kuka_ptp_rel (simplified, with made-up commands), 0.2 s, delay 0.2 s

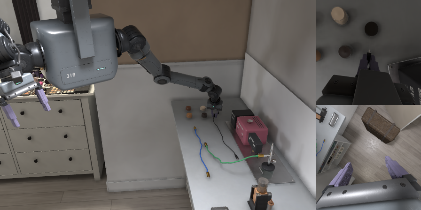R joints -4 119 33 139 -65 31 -36, 357 -277 539, 23 17 -96, 30 -95 -10, 94. L joints -22 35 59 52 -35 -59 104, 31 813 38, -22 27 -94, 78 62 -1, 11. Torso joints 684. Base. Camera 1224 -344 962, -76 46 -46, 53 85 -3

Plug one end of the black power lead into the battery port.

L: PTP_REL {A1 -2.34, A2 -0.16, A3 -0.71, A4 2.61, A5 -2.17, A6 2.95, A7 -3.58}
L: GRIP(0.0)
